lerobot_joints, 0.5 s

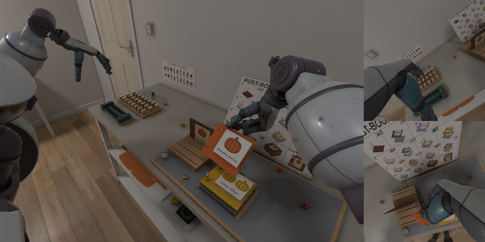R joints 126 48 -73 99 106 -88 102, 730 -98 995, -39 74 -55, 53 -32 -79, 0, tips 20 50 153, 25 67 155, 9 56 79. L joints 10 77 71 125 89 -98 23, 491 527 1084, 0 0 -100, -100 0 0, 119, tips 21 14 152, 30 -130 154, 6 -130 154. Torso joints 268. Base. Camera 279 -374 1353, 53 65 -55, 76 -65 -3
{"right_j1.pos": 125.7, "right_j2.pos": 48.1, "right_j3.pos": -72.8, "right_j4.pos": 99.2, "right_j5.pos": 106.1, "right_j6.pos": -87.5, "right_j7.pos": 102.2, "right_grip.pos": 0, "right_thumb_x.pos": 19.8, "right_thumb_y.pos": 50.3, "right_thumb_z.pos": 152.5, "right_index_x.pos": 24.8, "right_index_y.pos": 66.8, "right_index_z.pos": 154.5, "right_middle_x.pos": 8.8, "right_middle_y.pos": 56.0, "right_middle_z.pos": 78.7, "left_j1.pos": 9.9, "left_j2.pos": 77.3, "left_j3.pos": 70.6, "left_j4.pos": 124.9, "left_j5.pos": 88.9, "left_j6.pos": -98.2, "left_j7.pos": 23.0, "left_grip.pos": 100, "left_thumb_x.pos": 21.4, "left_thumb_y.pos": 13.5, "left_thumb_z.pos": 151.9, "left_index_x.pos": 29.9, "left_index_y.pos": -129.6, "left_index_z.pos": 153.6, "left_middle_x.pos": 5.8, "left_middle_y.pos": -130.1, "left_middle_z.pos": 154.5, "t1.pos": 268.0, "forward.pos": 0.0, "left.pos": 0.0, "turn_left.pos": 0.0}

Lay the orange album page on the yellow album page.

{"right_j1.pos": 123.7, "right_j2.pos": 42.9, "right_j3.pos": -75.8, "right_j4.pos": 86.8, "right_j5.pos": 115.6, "right_j6.pos": -100.2, "right_j7.pos": 104.3, "right_grip.pos": 0, "right_thumb_x.pos": 25.7, "right_thumb_y.pos": 67.3, "right_thumb_z.pos": 146.5, "right_index_x.pos": 27.9, "right_index_y.pos": 49.4, "right_index_z.pos": 147.6, "right_middle_x.pos": 8.8, "right_middle_y.pos": 56.1, "right_middle_z.pos": 78.8, "left_j1.pos": 9.9, "left_j2.pos": 77.2, "left_j3.pos": 70.6, "left_j4.pos": 124.9, "left_j5.pos": 88.9, "left_j6.pos": -98.2, "left_j7.pos": 23.0, "left_grip.pos": 100, "left_thumb_x.pos": 21.4, "left_thumb_y.pos": 13.5, "left_thumb_z.pos": 151.9, "left_index_x.pos": 29.9, "left_index_y.pos": -129.6, "left_index_z.pos": 153.6, "left_middle_x.pos": 5.8, "left_middle_y.pos": -130.1, "left_middle_z.pos": 154.5, "t1.pos": 268.1, "forward.pos": 0.0, "left.pos": 0.0, "turn_left.pos": 0.0}
